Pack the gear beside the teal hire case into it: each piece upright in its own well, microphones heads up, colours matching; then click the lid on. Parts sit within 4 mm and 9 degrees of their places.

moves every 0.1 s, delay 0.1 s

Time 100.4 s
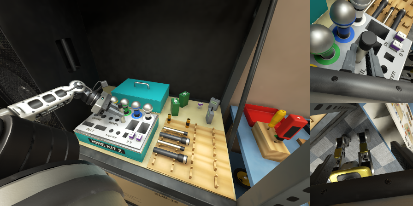C535 R566549246500600500573500431110e610511191 L459599361577564504505500400019e391558292 E543535

L500519500e502506500
L500510500
L500504500
hold
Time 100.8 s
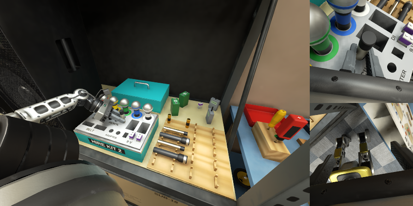C535 R566549246500600500573500431110e610511190 L459607361577564504505500400019e392560292 E543535

hold
hold
L500500500500500500510
L500500500500500500508
hold
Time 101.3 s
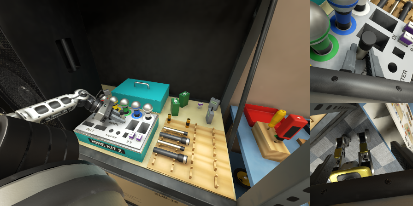C535 R566549246500600500573500431110e610511191 L459607361577564504505500400028e392560293 E543535

hold
L499497500
L496493500
L492484499
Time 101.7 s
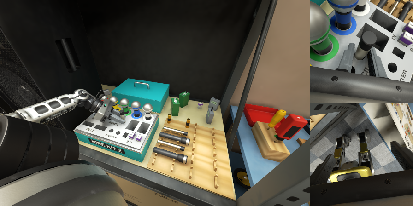C535 R566549246500600500573500431110e610511191 L459607361577564504505500400027e392559293 E543535

L487474499
L488468497501500503510e496493494
L495466495502501509500e496489498
L509470494502503514500e497483506
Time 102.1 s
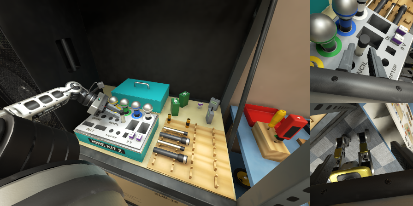C535 R566549246500600500573500431110e610511191 L455597361576565504505501400027e390557290 E543535

L525477492502504517500e501480518
L535483492502504518500e505479526
L539488492502503518500e511480534
L540492492502503518500
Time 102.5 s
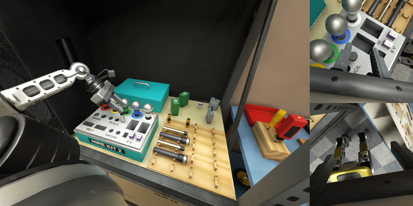C535 R566549246500600500573500431110e610511191 L464586357557582504500505400037e391549297 E543535

L541495493503504518500
L542497494503504518500
L541499495502503518500
L541502496502503518500
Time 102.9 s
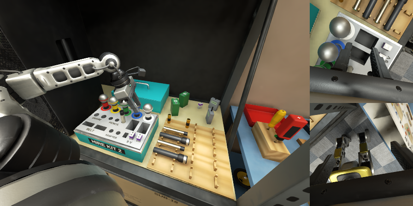C535 R566549246500600500573500431110e610511191 L484583354529596505491508401037e406536322 E543535

L541505496503504518500
L541508497503504518500
L540511499503504518500e567481530
L539514500503504518500
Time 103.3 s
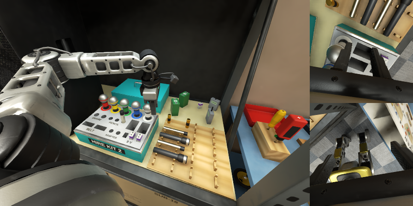C535 R566549246500600500573500431110e610511191 L500585352505600508485508402037e426530335 E543535

L538516501503503518500
L536521502502504518500
L534524503503504518500
L532527504503504518500
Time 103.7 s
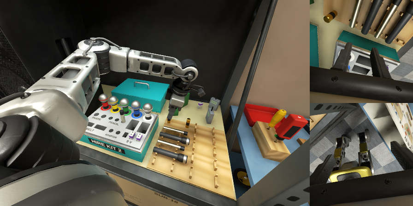C535 R566549246500600500573500431110e610511191 L517592353478597512477506403037e458526342 E543535

L530529504503504518500
L528530505503504518500
L526529505503504517500
L521524504502503513500
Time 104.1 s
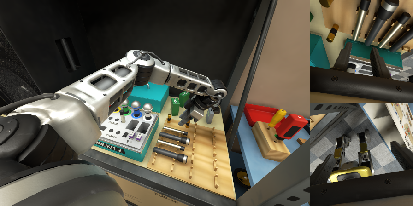C535 R566549246500600500573500431110e610511191 L530605355452586518470503405037e489534337 E543535

L514517503501503509500
L508510502501502506500
L503505501
hold
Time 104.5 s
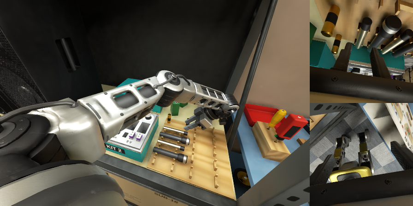C535 R566549246500600500573500431110e610511191 L537613356439577521467500406037e506544326 E543535

hold
hold
L495507501500501499500
L490515503
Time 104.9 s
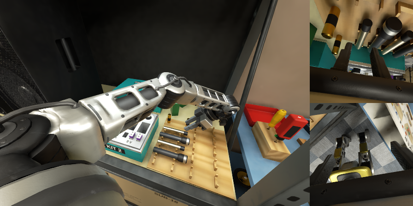C535 R566549246500600500573500431110e610511191 L537613356439576522467500406037e506544325 E543535

L486521505
L484523505
L484522505
L486519505
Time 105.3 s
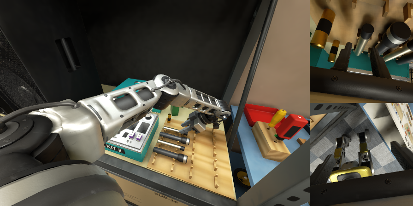C535 R566549246500600500573500431110e610511191 L530623358440577522466500406037e501549329 E543535

L491512504
L495507502
L498503500
hold
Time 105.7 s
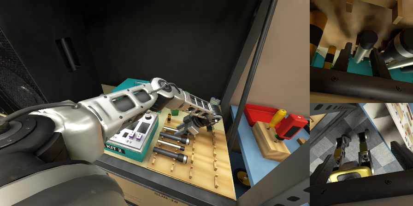C535 R566549246500600500573500431110e610511191 L527628360440577522466500406037e499550329 E543535

hold
L500500500500501500463
hold
hold
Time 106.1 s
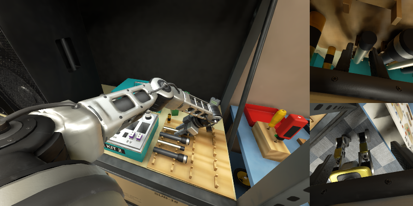C535 R566549246500600500573500431110e610511191 L527628359440577523465500406019e499550330 E543535

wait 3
L500497500
L500493500500499499500
L501484500500498497500
L500475499499498495500
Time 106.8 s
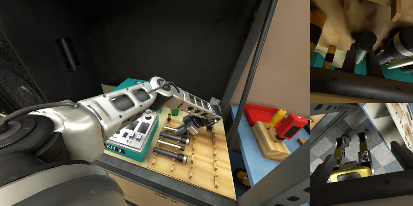C535 R566549246500600500573500431110e610511191 L527626359441578522466501406019e497548331 E543535

L500465499498496490500
L498458499497493486500
L496455498497492484500
L493455498498492484500
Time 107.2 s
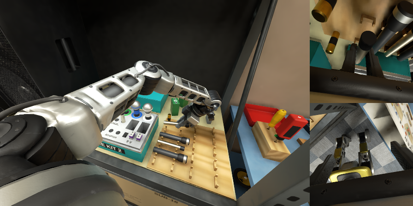C535 R566549246500600500573500431110e610511191 L527612359452586517472503404019e488538337 E543535

L489456498498492484500
L486457499498492484500
L481458501498492485500e451482503
L477460501498491485500e448485499
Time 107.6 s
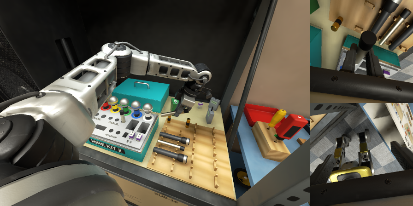C535 R566549246500600500573500431110e610511190 L521590358476597509486506401019e461525342 E543535

L472464503499491484500e445492495
L468468504499492484500e441498490
L464472506499492484500e442505486
L461475507500491485500
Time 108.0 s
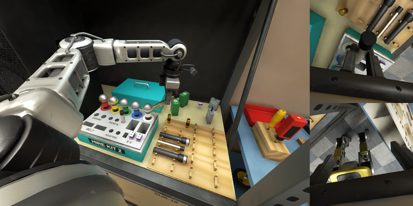C535 R566549246500600500573500431110e610511190 L508575360500600506501506400019e435524338 E543535

L458481508501491485500
L457486509501492485500
L455491510502492485500
L454496510502492485500
